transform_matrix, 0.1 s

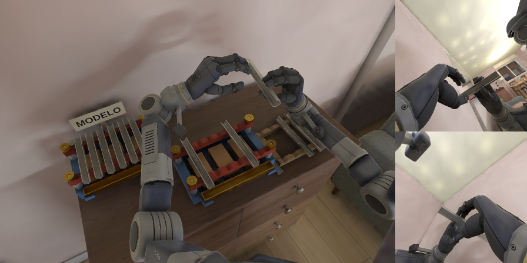R 430 -138 1181, 26 91 31, -8 -30 95, 15, tips 16 31 124, 24 61 125, 7 61 125, -10 42 56, -22 42 51. L 482 -103 1194, -27 -93 -26, 7 25 -96, 29, tips 15 -25 124, 23 -68 126, 7 -69 125, -10 -40 66, -21 -39 60. Base. Camera 115 224 1588, 56 -28 -78, -53 -85 -7
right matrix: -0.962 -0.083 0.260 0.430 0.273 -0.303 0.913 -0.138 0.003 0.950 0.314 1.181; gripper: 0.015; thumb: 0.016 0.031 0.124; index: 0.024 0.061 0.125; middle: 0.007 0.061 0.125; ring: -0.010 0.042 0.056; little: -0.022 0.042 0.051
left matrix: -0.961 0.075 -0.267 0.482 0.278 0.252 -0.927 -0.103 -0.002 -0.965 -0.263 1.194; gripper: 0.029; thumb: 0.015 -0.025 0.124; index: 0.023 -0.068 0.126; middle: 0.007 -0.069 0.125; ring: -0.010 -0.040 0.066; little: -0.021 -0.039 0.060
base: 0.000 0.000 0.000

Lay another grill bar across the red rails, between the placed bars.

right matrix: -0.962 -0.083 0.259 0.430 0.272 -0.303 0.913 -0.138 0.003 0.950 0.314 1.181; gripper: 0.000; thumb: 0.017 0.049 0.118; index: 0.023 0.053 0.122; middle: 0.006 0.053 0.121; little: -0.021 0.041 0.052
left matrix: -0.959 0.072 -0.273 0.481 0.282 0.253 -0.925 -0.105 0.003 -0.965 -0.263 1.193; index: 0.023 -0.069 0.125; middle: 0.007 -0.069 0.126
